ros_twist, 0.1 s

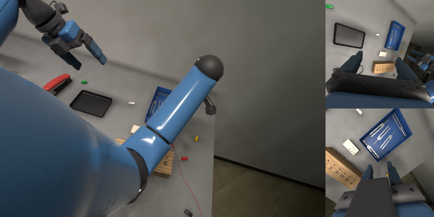R 464 -447 181, 24 8 -97, 73 -67 13, 43. L 517 -121 286, 14 -48 -87, -14 -88 46, 94. Base. Camera 80 -301 634, 62 -14 -78, -1 -99 17

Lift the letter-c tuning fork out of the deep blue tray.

right_twist: {linear: {x: 0.044, y: 0.050, z: -0.048}, angular: {x: 0.21, y: -0.09, z: -0.67}}
right_gripper: {position: 0.042}
left_twist: {linear: {x: 0.009, y: -0.044, z: 0.066}, angular: {x: -0.36, y: -0.10, z: -0.02}}
left_gripper: {position: 0.054}
cmd_vel: {linear: {x: 0.000, y: 0.000}, angular: {z: 0.00}}
